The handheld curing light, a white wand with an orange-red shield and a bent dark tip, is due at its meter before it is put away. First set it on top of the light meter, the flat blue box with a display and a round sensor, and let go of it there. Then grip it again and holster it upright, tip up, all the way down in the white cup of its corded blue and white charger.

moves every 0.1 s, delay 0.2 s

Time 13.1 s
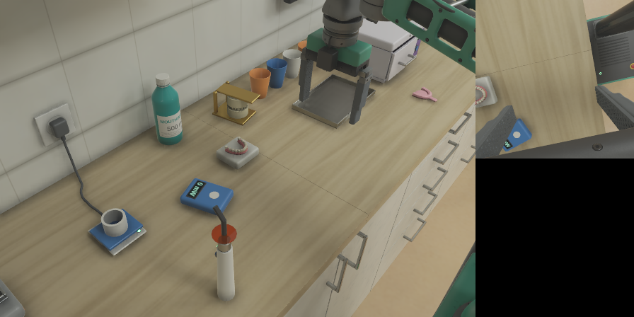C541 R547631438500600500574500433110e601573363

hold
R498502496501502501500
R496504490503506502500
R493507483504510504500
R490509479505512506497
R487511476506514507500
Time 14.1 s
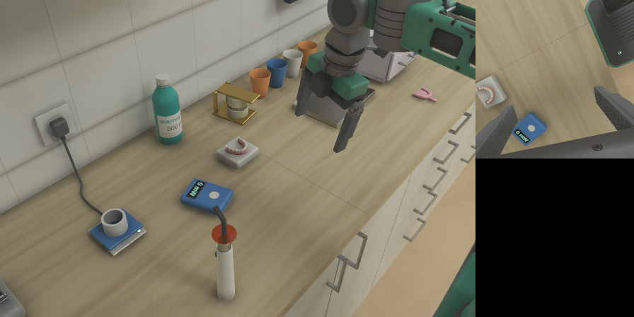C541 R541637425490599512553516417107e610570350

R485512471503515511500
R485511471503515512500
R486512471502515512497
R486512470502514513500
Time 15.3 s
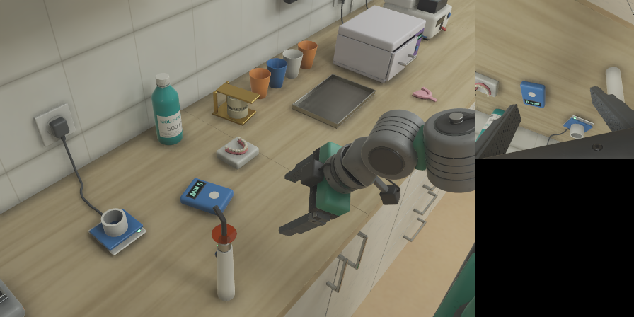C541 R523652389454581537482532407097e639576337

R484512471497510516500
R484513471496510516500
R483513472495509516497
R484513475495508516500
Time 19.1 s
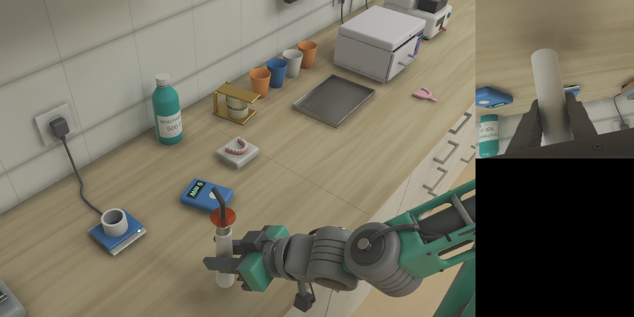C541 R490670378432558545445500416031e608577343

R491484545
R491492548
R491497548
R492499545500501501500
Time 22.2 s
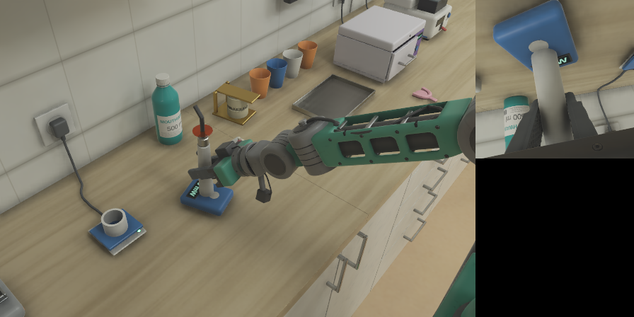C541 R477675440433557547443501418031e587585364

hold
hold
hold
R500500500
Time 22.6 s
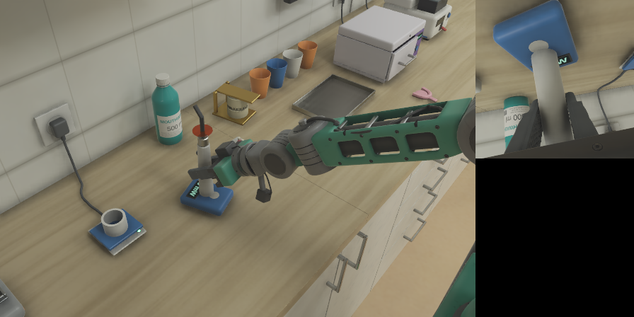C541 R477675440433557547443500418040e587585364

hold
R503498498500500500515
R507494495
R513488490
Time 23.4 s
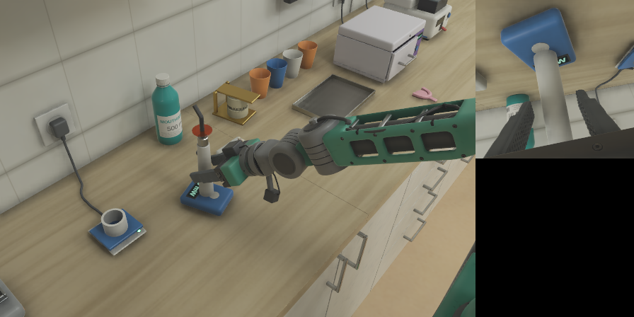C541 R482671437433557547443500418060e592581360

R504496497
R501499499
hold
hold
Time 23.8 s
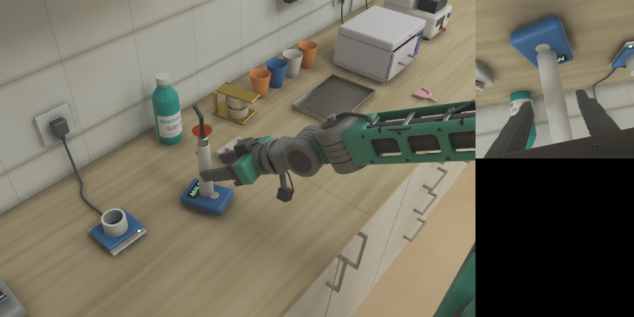C541 R487667434433557547443500418060e598579356

R494505505
R487510509
R482515513
R481515513500500500492
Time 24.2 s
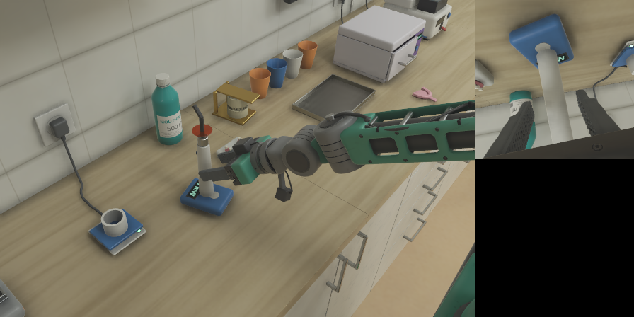C541 R486668435433557547443500418060e597579357

R485513510
R488510507500500500486
R493505504
R496502503
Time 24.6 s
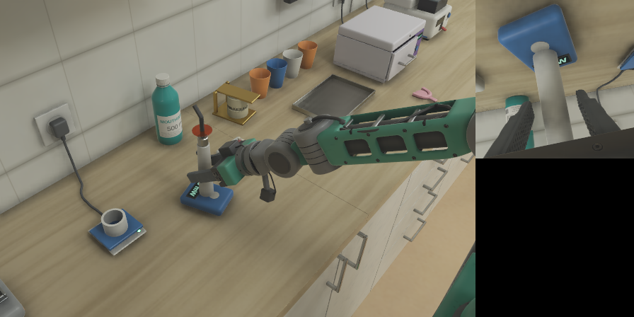C541 R478674440433558547443500418053e588584363

hold
hold
R500501500500500500460
R500501500500500500460
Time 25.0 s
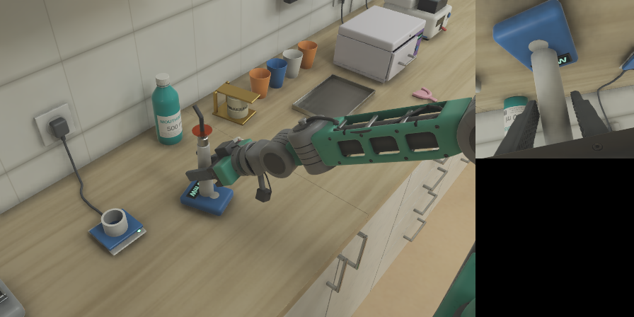C541 R477675441433557547443500418046e587585364

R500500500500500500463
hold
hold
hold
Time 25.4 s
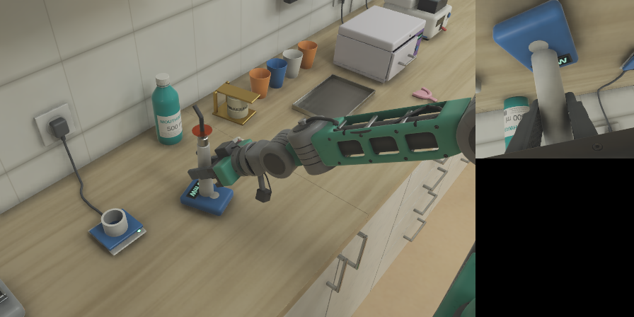C541 R477675441433558547443500418031e587585364

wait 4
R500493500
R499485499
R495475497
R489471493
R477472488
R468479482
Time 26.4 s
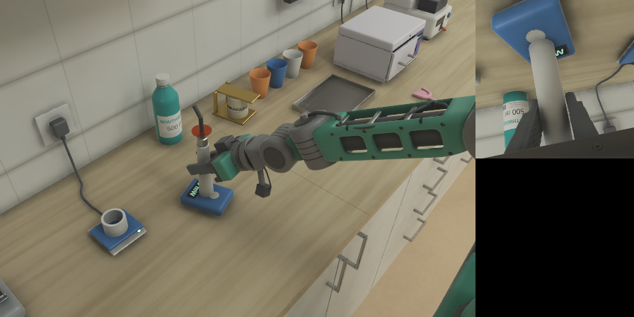C541 R476670440433557547443500418032e588583362

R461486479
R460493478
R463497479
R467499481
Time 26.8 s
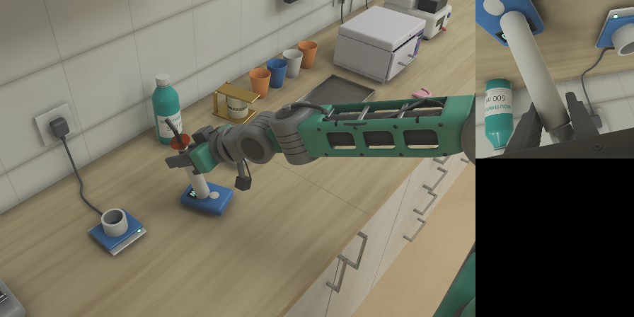C541 R464660434433558547443500418033e584583360

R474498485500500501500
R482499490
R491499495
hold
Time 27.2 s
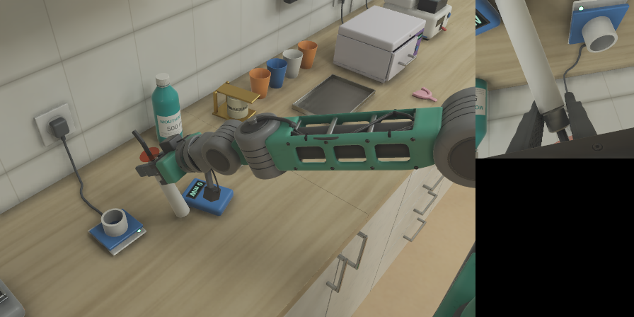C541 R450660426433558547443500418022e575587359

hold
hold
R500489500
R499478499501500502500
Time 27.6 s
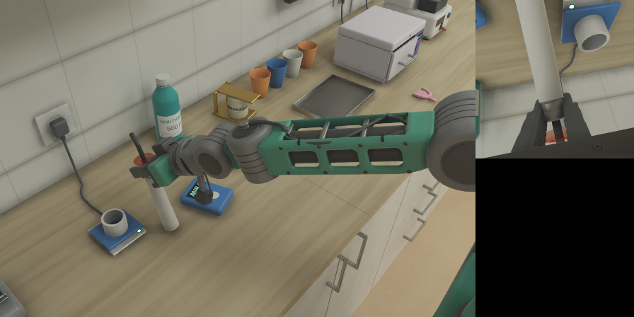C541 R448660425433557547443500418022e574588359

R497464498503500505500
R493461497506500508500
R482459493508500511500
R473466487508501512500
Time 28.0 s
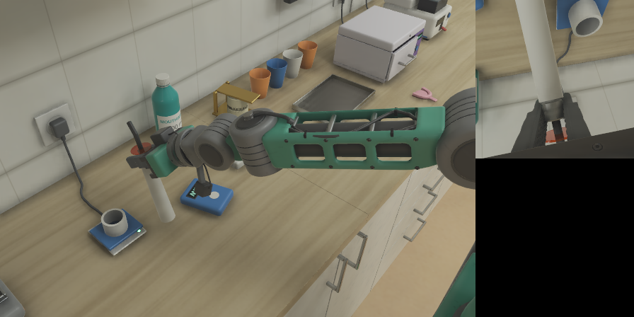C541 R447647424429551549443500418022e577585357

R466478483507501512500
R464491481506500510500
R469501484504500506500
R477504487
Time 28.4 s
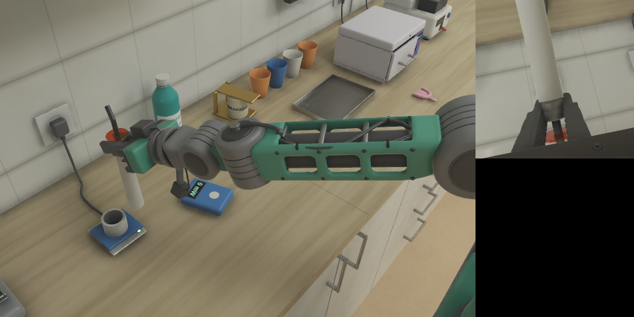C541 R436638419423536554442499418022e573587355

R487506492
R494508496
hold
R500502500
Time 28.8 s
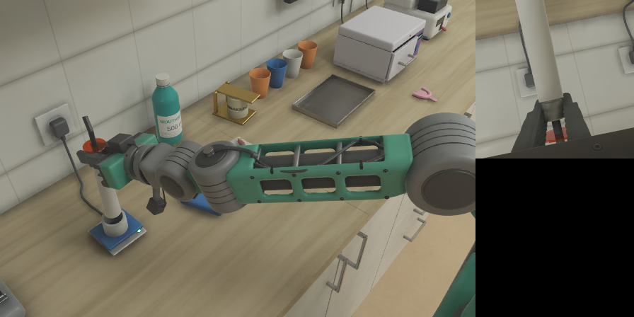C541 R428640415422532554442499418022e566592353

hold
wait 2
R500501500
R500502500501500500500
R500504500
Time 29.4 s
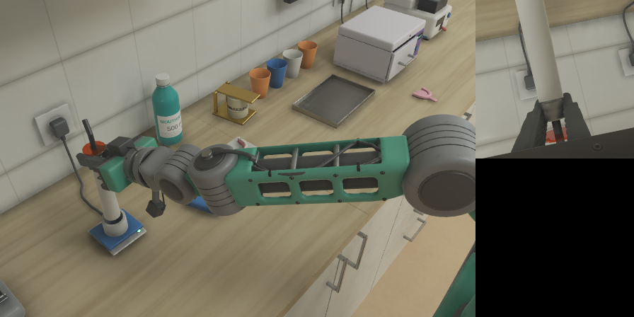C541 R427641415422532554442499418022e565593353

R501504500
R501504500
R500503500
R500503500
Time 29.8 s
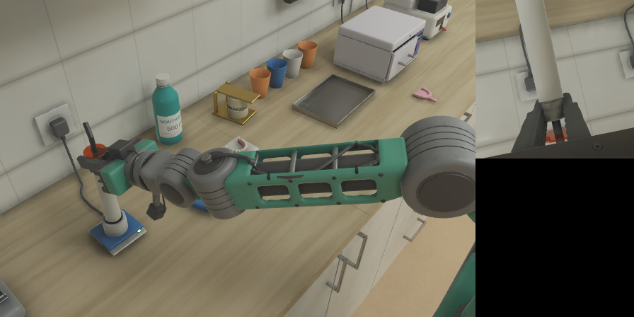C541 R427643415422531555442500418022e565594353

R500503500
R501504500
R500505500
R500505500
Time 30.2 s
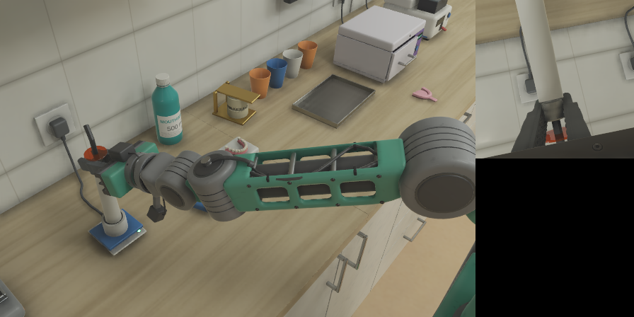C541 R427644415422531555442500418022e564594353

R500505500
R501506500
R500506500
R500506500
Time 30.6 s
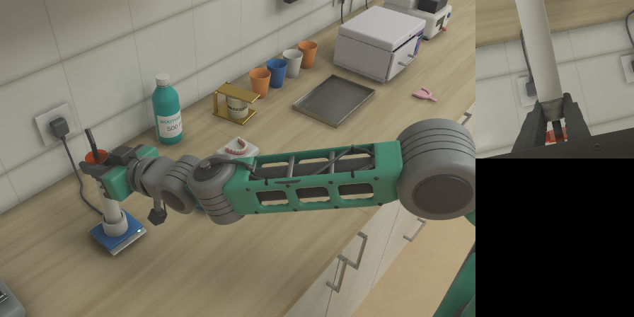C541 R427647415422531555442500418022e564595353

R500505500
R501506500
R500505500
R500506500
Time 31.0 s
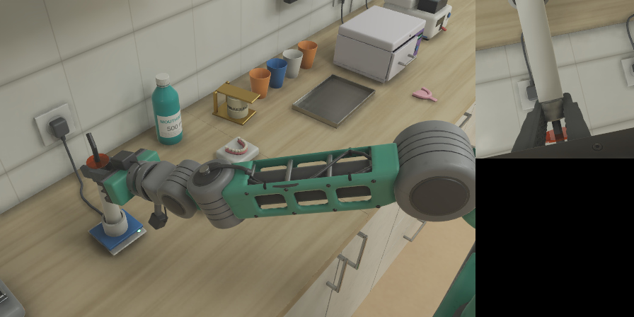C541 R427649415422531555442500418022e563596354

R500505499
R501505499
R500505500
R500505500
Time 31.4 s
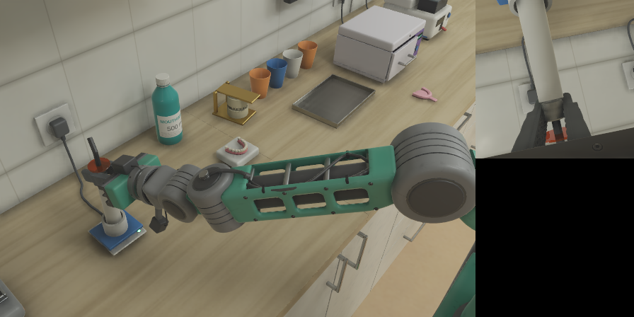C541 R427652414422531555442500418022e562597354

R500504500
R501503500
R501503500
R500503500
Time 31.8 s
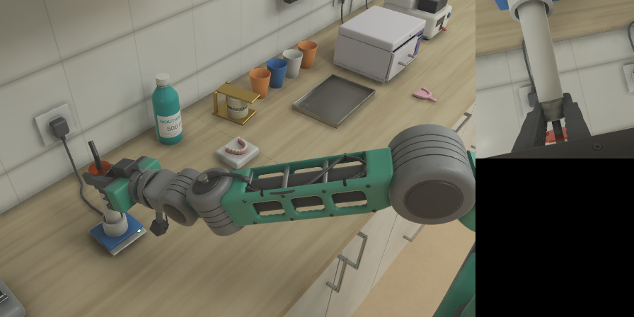C541 R427654415422531555442500418022e562597354

R500503500
R500500500
hold
hold
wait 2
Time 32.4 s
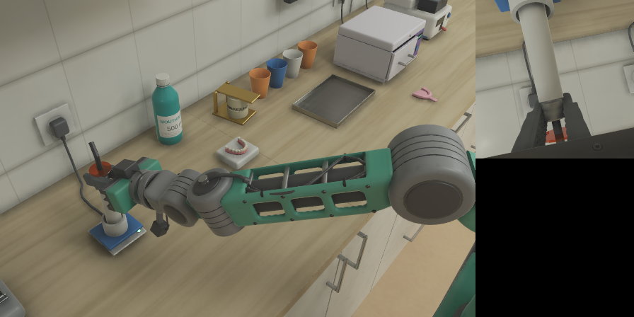C541 R427654415422531555442500418022e562598354

hold
R500500500500500500523
hold
hold
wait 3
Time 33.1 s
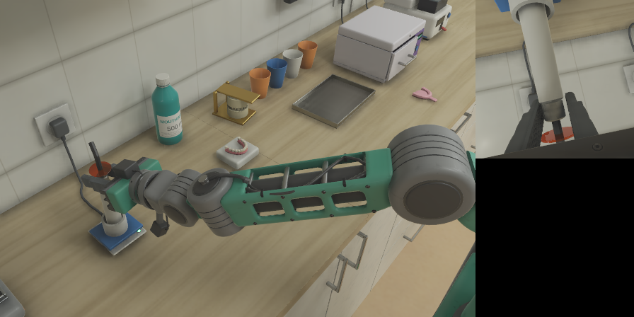C541 R427654415422531555442500418036e562598354

R500499499500500500515
R505498496
R512495492
R521491486
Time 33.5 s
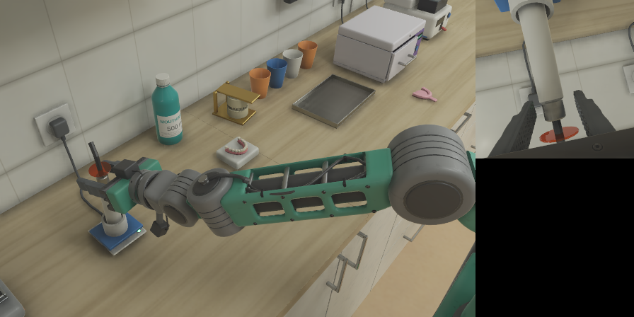C541 R427654414422531555442500418058e562598354

R528488480
R535486475
R538485473
R537485474
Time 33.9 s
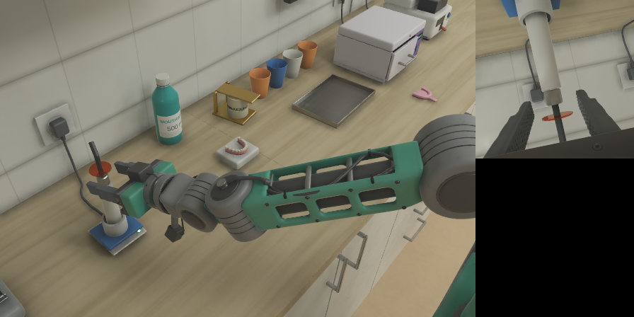C541 R437650408422531554443500418060e569591351

R533487478
R525491483
R518493488
R509496493
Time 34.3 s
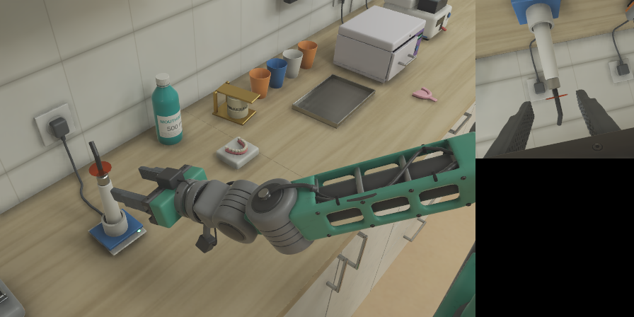C541 R452644397422531554443500418060e585582345

R503498497
hold
hold
hold
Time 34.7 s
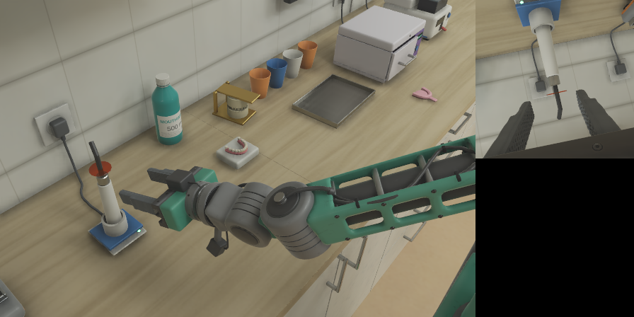C541 R455643396422531555442500418060e587581345

hold
hold
hold
hold
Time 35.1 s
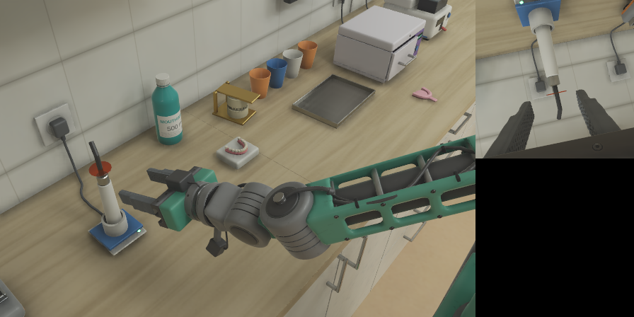C541 R455643396422531555442500418060e587581345

hold
hold
hold
hold
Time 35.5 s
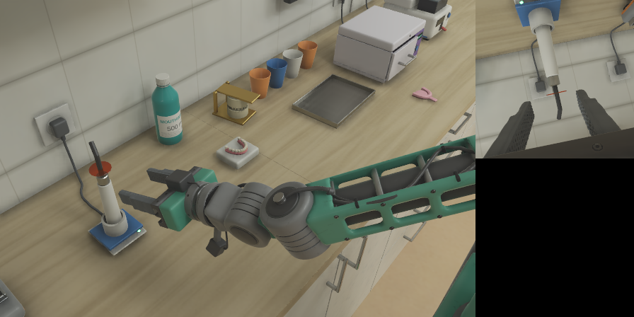C541 R455643396422531555442500418060e587581345

done
